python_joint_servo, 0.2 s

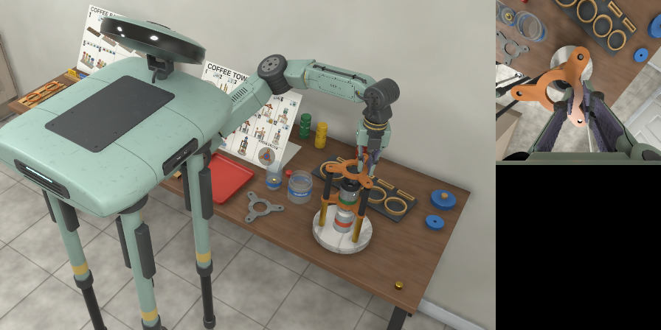R joints 16 117 80 83 -116 -102 46, 461 -470 288, -1 -1 -100, 49 -87 0, 15. Torso joints 606. Base. Camera -649 -772 1253, 63 40 -66, 55 -84 2
arm.servo_j([0.285, 2.036, 1.390, 1.455, -2.029, -1.776, 0.801])
arm.gripper.move(0.015)
torso.move(0.606)
base.move(0.000, 0.000, 0.000)

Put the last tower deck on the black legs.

arm.servo_j([0.283, 2.029, 1.393, 1.464, -2.023, -1.770, 0.797])
arm.gripper.move(0.009)
